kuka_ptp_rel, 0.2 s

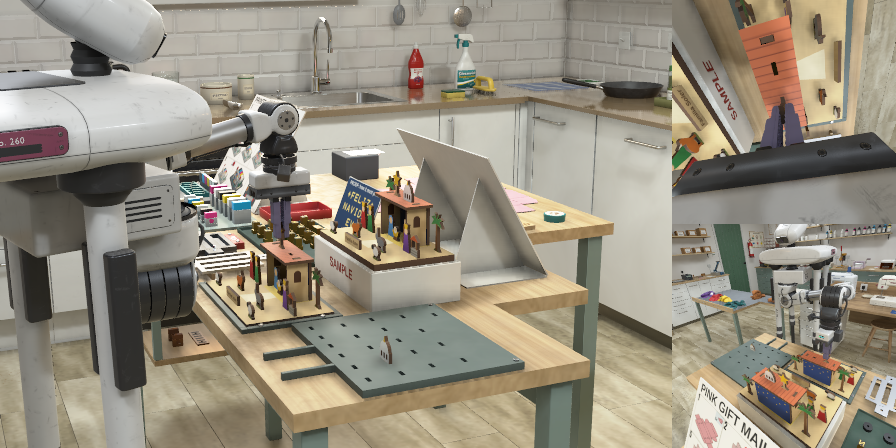R joints -81 103 81 84 78 100 99, 682 345 983, 0 0 -100, -97 24 0, 6. Torso joints 570. Base. Camera -355 -1253 1483, 57 78 -25, 81 -59 -1

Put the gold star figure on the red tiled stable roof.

PTP_REL {A1 0.11, A2 0.26, A3 -0.20, A4 -0.41, A5 -0.41, A6 0.47, A7 0.20}
GRIP(19.5)
